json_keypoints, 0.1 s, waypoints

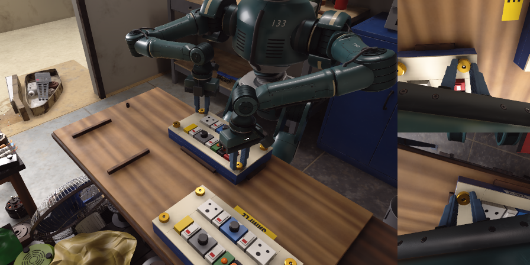R 320 -100 71, 1 1 -100, -29 96 0, 23. L 491 146 72, 1 0 -100, 89 -45 1, 24. Base. Camera 1070 424 672, -64 -46 -61, -58 81 0
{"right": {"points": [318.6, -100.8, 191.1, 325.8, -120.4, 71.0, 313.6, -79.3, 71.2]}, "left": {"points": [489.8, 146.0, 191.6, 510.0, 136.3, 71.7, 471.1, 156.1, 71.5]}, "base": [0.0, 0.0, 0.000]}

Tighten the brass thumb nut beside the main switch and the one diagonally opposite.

{"right": {"points": [318.8, -101.2, 191.6, 311.3, -116.8, 71.5, 326.2, -84.0, 71.7]}, "left": {"points": [490.1, 147.1, 192.1, 497.8, 132.0, 72.0, 484.9, 164.3, 72.2]}, "base": [0.3, -0.3, 0.001]}
